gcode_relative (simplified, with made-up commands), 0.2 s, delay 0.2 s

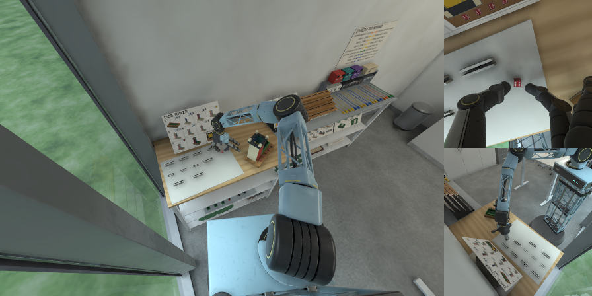R 779 122 48, -5 -6 -100, -6 -100 6, 29, tips 0 -27 176, 30 124 157, 0 25 178, -30 125 157. Camera 15 196 1078, 60 -6 -80, -10 -100 0

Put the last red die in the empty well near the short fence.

G91 G1 X-0.6 Y0.0 Z-2.4 A0.0 B0.0 C0.0 S13.6
M100 (thumb) 0.0 6.2 0.0
M100 (index) 0.0 0.1 -1.1
M100 (middle) 0.0 -5.1 0.0
M100 (ring) 0.0 1.3 -0.2
